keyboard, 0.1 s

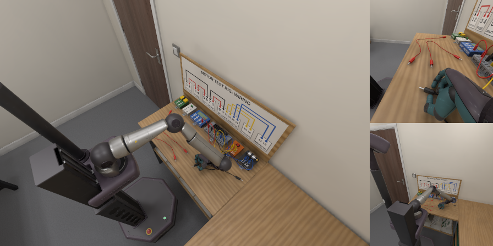R 4 1038 430, -47 87 -17, -33 0 94, 10, tips 18 29 106, 18 64 107, 7 43 74, -10 40 66, -21 39 60. Base. Camera 1862, -6 80 60, 100 7 0

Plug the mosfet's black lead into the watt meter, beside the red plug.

> f1
